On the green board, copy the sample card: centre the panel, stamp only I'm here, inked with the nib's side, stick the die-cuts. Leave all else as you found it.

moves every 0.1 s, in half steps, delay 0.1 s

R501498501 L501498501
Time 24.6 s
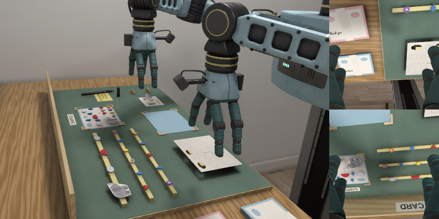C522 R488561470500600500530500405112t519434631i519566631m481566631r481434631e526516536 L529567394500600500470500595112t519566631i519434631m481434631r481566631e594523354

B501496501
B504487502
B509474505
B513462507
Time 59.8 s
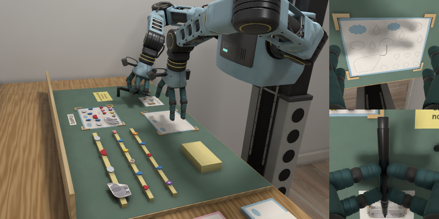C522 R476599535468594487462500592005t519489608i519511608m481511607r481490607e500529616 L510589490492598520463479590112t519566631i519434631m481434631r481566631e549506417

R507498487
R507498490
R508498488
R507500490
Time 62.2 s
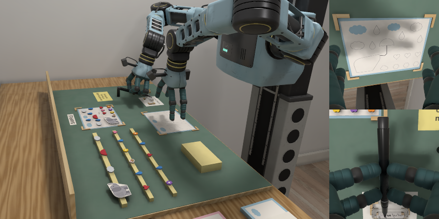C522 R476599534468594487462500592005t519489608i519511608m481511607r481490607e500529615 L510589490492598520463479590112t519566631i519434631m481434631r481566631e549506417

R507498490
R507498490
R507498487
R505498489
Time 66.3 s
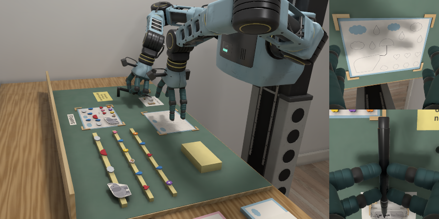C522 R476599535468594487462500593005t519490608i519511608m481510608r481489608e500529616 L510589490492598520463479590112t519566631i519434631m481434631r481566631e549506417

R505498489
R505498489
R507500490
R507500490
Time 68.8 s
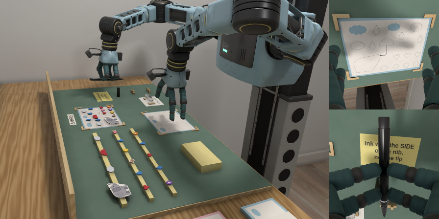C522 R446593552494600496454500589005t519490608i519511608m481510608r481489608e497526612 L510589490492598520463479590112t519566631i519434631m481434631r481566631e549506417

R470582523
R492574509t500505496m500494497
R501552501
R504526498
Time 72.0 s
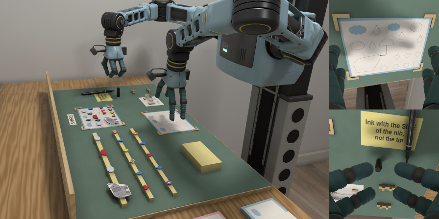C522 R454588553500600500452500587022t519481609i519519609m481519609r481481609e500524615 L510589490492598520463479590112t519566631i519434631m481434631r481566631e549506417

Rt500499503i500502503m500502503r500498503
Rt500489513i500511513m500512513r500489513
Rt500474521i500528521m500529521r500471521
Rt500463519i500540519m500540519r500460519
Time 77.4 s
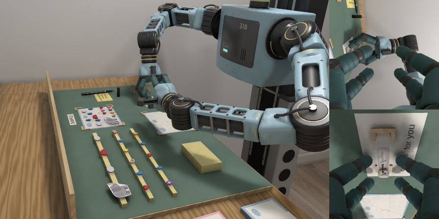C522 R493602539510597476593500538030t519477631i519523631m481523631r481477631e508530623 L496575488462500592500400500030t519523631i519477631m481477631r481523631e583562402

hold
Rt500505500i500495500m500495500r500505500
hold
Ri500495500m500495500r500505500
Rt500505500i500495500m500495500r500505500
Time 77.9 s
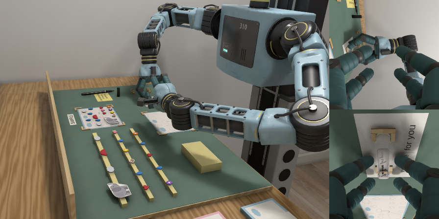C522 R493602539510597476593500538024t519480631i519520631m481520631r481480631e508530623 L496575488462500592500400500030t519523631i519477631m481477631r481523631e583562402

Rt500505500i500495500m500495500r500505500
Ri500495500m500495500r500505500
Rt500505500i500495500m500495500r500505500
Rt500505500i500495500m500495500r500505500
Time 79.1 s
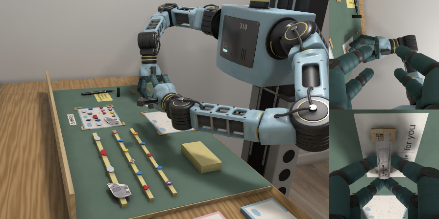C522 R493602539510597476593500538010t519487631i519513631m481507631r481493631e508530623 L496575488462500592500400500030t519523631i519477631m481477631r481523631e583562402

R501464499i500494498r500503499
R500446494499502499500t500504499
R498438487497506497500
R498446479484524491500
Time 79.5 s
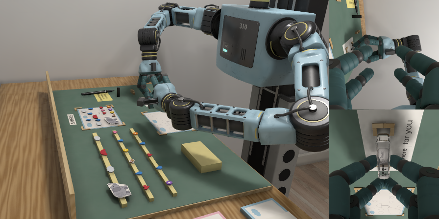C522 R493596538510596476593500537010t519487631i519512631m481506630r481493631e508529624 L496575488462500592500400500030t519523631i519477631m481477631r481523631e583562402

R496458472473542482500t500505498i500492497m500495498r500505498
R493470466462558473500t500506498i500491497m500494497r500506497
R492476462458564466500i500490497m500493497r500507497 L503498503
R490478455456564459500t500507497i500489496m500492496r500508496
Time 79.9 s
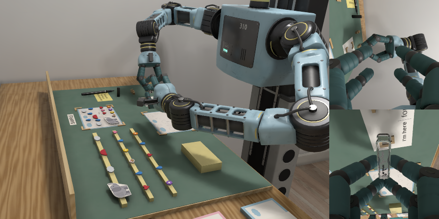C522 R492589533512592461598495518009t519487631i519512631m481506630r481494630e512529626 L496575488462500592500400500030t519523631i519477631m481477631r481523631e583562402

R490478452456562453500
R490480449458558449500
R492480451458556446500
R492480451457552443500
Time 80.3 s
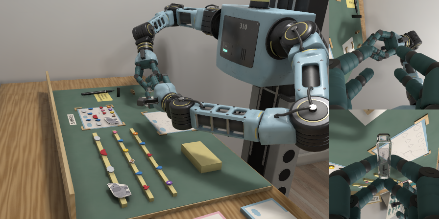C522 R490584524515572432592465483008t519488631i519512631m481506630r481494630e515531629 L496575489462500592500400500030t519523631i519477631m481477631r481523631e583562402

R492480451457548437500
R492482451457542435500
R492482451457538432500
R490482449458534430500e468516475
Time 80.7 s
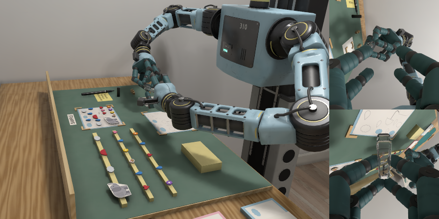C522 R489580514516547413565429474008t519488631i519512631m481506630r481494630e513533627 L496575489462500592500400500030t519523631i519477631m481477631r481523631e583562402

R490482449458528428500e465520473
R490484449460522426500
R490484452460518429500
R493486461467512441500
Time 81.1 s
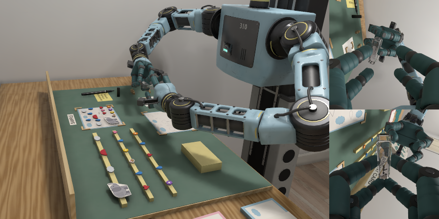C522 R487577507515521403530406484008t519488631i519512631m481506630r481494630e509536624 L496575489462500592500400500030t519523631i519477631m481477631r481523631e583562402

R496490472475508457500
R500494483
R501498493493502490500
hold
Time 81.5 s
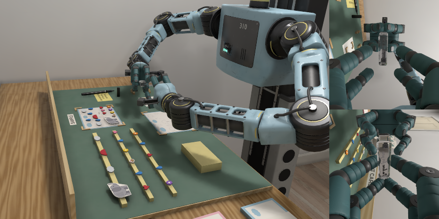C522 R485575501513501401501400499008t519488631i519512631m481506630r481494630e505541619 L496575489462500592500400500030t519523631i519477631m481477631r481523631e583562402

hold
R503498500
L501500501
L497500511
L491500524
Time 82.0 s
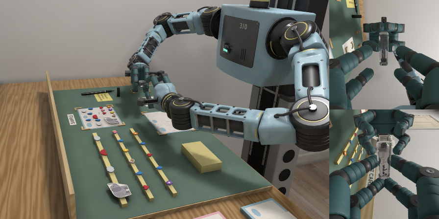C522 R485575500513500401500400500008t519488631i519512631m481506630r481494630e505542619 L496575489462500592500400500030t519523631i519477631m481477631r481523631e583562402

L484500537
L481500543
L481500543
L485500539
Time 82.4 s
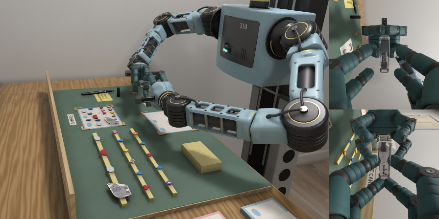C522 R485575500513500401500400500008t519488631i519512631m481506630r481494630e505541619 L493575494462500592500400500030t519523631i519477631m481477631r481523631e579564404

L491500524
hold
hold
hold
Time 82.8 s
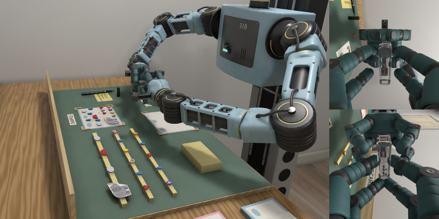C522 R485575501513500401500400500008t519488631i519512631m481506630r481494630e505541619 L491575499462500592500400500030t519523631i519477631m481477631r481523631e575565406

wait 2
Lt500495500i500505500m500505500r500495500
hold
Lt500495500i500505500m500505500r500494500
Lt500495500i500505500m500505500r500494500
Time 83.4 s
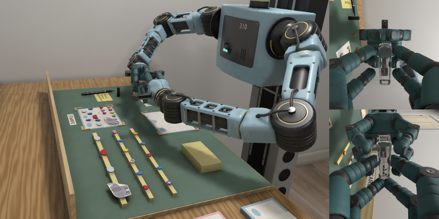C522 R485575501513500401500400500008t519488631i519512631m481506630r481494630e505541619 L491575499462500592500400500022t519519631i519480631m481480631r481519631e575565406

Lt500495500i500505500m500505500r500494500
Lt500495500i500505500m500505500r500494500
Lt500499500i500505500m500505500r500499500
Lt500501500i500505500m500505500
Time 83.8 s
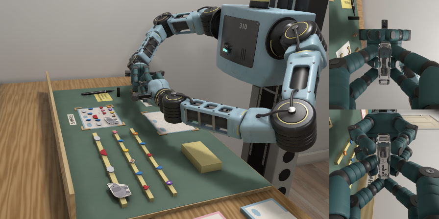C522 R485575501513500401500400500008t519487631i519512631m481506630r481494630e505541619 L491575499462500592500400500013t519514631i519485631m481485631r481515632e575565406

Li500501500m500502500
Lt500495498i500504498m500504498r500492497
Lt500492498i500507497m500506497r500488496
Lt500492498r500488496
Lt500494498m500507497
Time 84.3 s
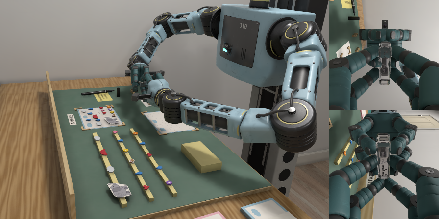C522 R485575501513500401500400500008t519487631i519512631m481506630r481494630e505541619 L491575499462500592500400500010t519513631i519488631m481487631r481513631e575565406

Li500508497
Lt500494497i500509496m500509496r500490496
Lt500493498i500510496m500510496r500488496
Lt500492497i500512495m500512495r500487495
hold
Rt500503499i500495498m500496498r500504498
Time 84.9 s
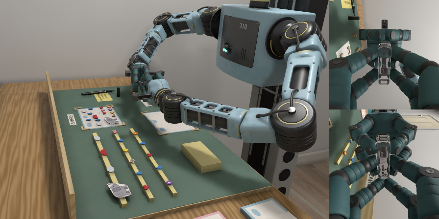C522 R485575501513500401500400500008t519487631i519512631m481506630r481494630e505542619 L491575499462500592500400500008t519513631i519488631m481488631r481512631e575565406

Rt500501500i500501500m500501500r500501500
Rt500498500i500502500m500502500r500498500
Rt500496500i500504500m500504500r500496500
Rt500490500i500510500m500513500r500486500
Rt500489500
Rt500494500i500507500m500511501r500489501
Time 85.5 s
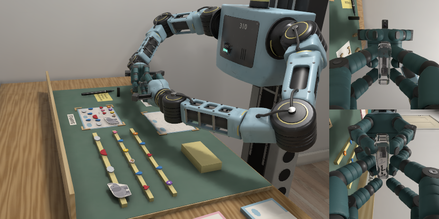C522 R485575501513500401500400500025t519478631i519519631m481516631r481484630e505541619 L491575499462500592500400500008t519513631i519488631m481488631r481512631e575565406

Rt500499500
Rt500502500r500497501
Rt500502500r500498500
Rm500501500
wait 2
R495500517
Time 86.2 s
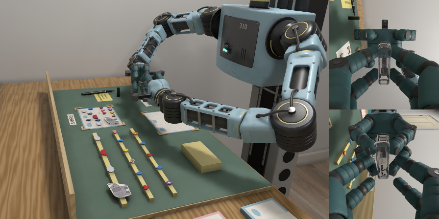C522 R485575501513500401500400500028t519478631i519522631m481521631r481478631e505541619 L491575499462500592500400500008t519513631i519488631m481488631r481512631e575565406

R490500531
R490498531 Le503510506
Le512530517
Le519546526
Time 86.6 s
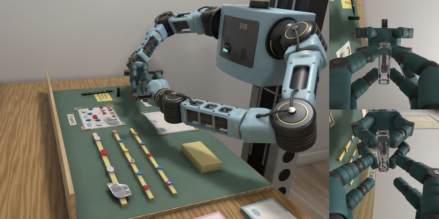C522 R484575504512500401500400500028t519478631i519522631m481522631r481478631e506540621 L491575499462500592500400500008t519513631i519488631m481488631r481512631e576566406

Le524558536
R497500511 L503500500498500496500e522550535
R484500543 L506504500493500485500e512522514
R474500569 L511506505486498468500
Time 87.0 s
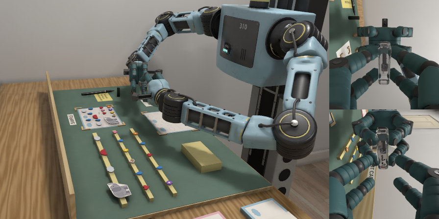C522 R484575505513500401500400500028t519478631i519522631m481522631r481478631e507540622 L491575499462500593500400500008t519513631i519488631m481488631r481512631e579574411

R474500571 L517510508477496448500
R479500554 L522512512471490431500
R488498530 L524514509467484425500
L524516509464478422500
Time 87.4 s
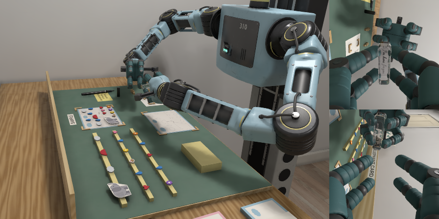C522 R479575516513500401500400500028t519478631i519522631m481522631r481478631e511538626 L493577501463521591474404511008t519513631i519488631m481488631r481512631e576566406

L523516508464472422500
L524518509463468423500
R503500500 L523518511461462427500
L523518511459456433500
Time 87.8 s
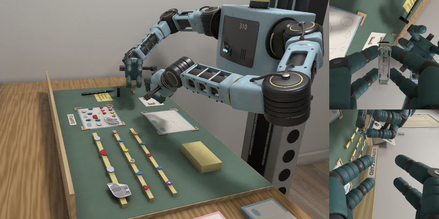C522 R478575518513500401500400500028t519478631i519522631m481522631r481478631e512537626 L498582502470559575428435522008t519513631i519488631m481488631r481512631e562544403

L522518512456452436500
L523516514455448440500
L522516515455446443500
L523518516453444450500
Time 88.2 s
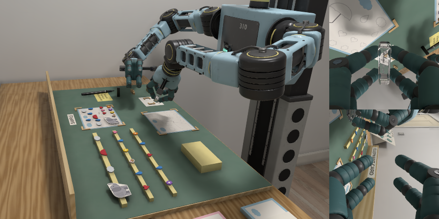C522 R478575518513500401500400500028t519478631i519522631m481522631r481478631e512537626 L501585504478582553406467512008t519513631i519488631m481488631r481512631e552537409

L522520515452440455500
L520520514449440460500
L517518511450442466500
L516522509457452476500
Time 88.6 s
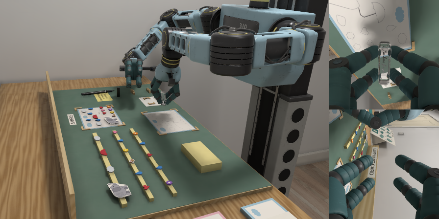C522 R478575518513500401500400500028t519478631i519522631m481522631r481478631e512537626 L505589506491597521402494483008t519513631i519488631m481488631r481512631e538530423

L516532507471468487500
L514544505
L511548503
L506540500
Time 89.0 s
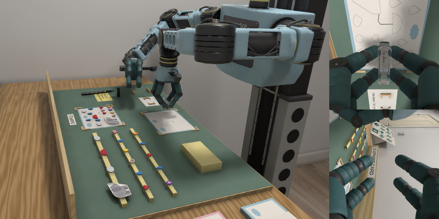C522 R478575518513500401500400500028t519478631i519522631m481522631r481478631e512537626 L507595507500600500407500462008t519513631i519488631m481488631r481512631e532529435

L503524500
hold
L503502500
hold
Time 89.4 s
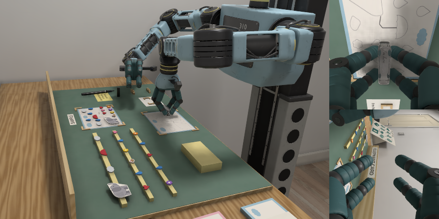C522 R478575518513500401500400500028t519478631i519522631m481522631r481478631e512537626 L508600507500600500407500462008t519513631i519488631m481488631r481512631e532531436

hold
hold
hold
R503498497 L501498499
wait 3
L501504496500498500500
L498508493500496500500
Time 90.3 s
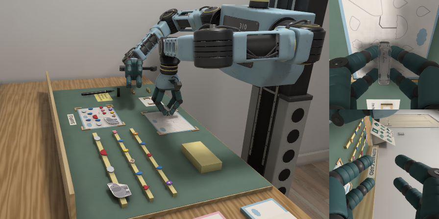C522 R478575518513500401500400500028t519478631i519522631m481522631r481478631e512537626 L508600507500600500407500462008t519513631i519488631m481488631r481512631e532531436

L498510493
L501510496
L501508499500498500500
L503506500
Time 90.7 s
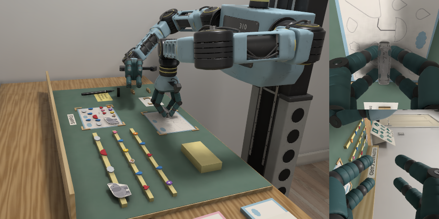C522 R478575518513500401500400500028t519478631i519522631m481522631r481478631e512537626 L507602506500600500408500461008t519513631i519488631m481488631r481512631e532532435

L501504499
L503504500
L501506499
hold
hold
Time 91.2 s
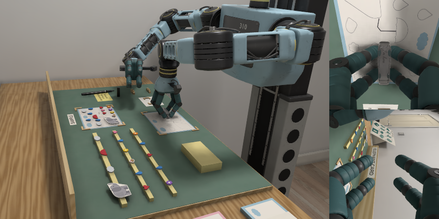C522 R478575518513500401500400500028t519478631i519522631m481522631r481478631e512537626 L507603506500600500408500460008t519512630i519488631m481488630r481512631e532532435

hold
L501504499
L503502500
L503498500
L503492500
L503474497
L503454497501502501500
